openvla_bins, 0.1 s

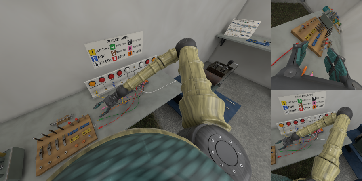R -272 153 680, -76 65 10, -65 -76 5, 62. Base. Head -26 49. Camera 746, 0 -66 -76

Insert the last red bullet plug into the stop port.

130 142 125 108 136 132 142 128 128 128 128 128
